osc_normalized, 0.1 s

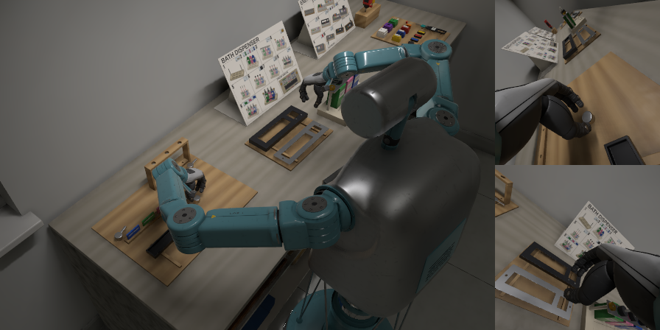R 519 -251 224, 0 0 -100, 100 -1 0, 35, tips 15 22 124, 24 72 125, 7 72 125. L 565 248 51, 0 1 -100, -38 92 1, 33, tips 15 -23 124, 24 -71 125, 6 -71 125. Base. Camera -244 725 1139, 52 -46 -72, -66 -75 1

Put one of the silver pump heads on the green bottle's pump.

[0.000, 0.000, 0.000, 0.000, 0.000, 0.000, 0.26, 0.000, 0.000, 0.000, 0.000, 0.000, 0.000, 0.000, 0.000, 0.000, 0.002, -0.002, -0.001, 0.000, 0.000, 0.000, 0.31, 0.000, 0.000, 0.000, 0.000, 0.000, 0.000, 0.000, 0.000, 0.000, 0.000, 0.000, 0.000]
